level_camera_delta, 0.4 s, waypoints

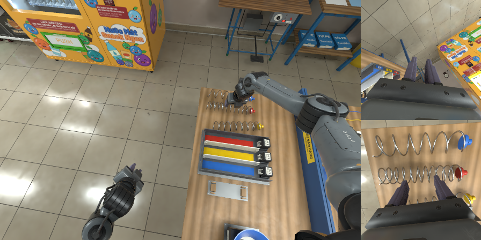R 300 846 520, 4 97 23, 100 -4 -2, 65. L -184 719 130, -4 82 57, -63 -46 62, 24. Base. Camera 940, 0 90 44, 100 0 0

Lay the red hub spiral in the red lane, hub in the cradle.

R500535507501500500500 L500500499 B500500500
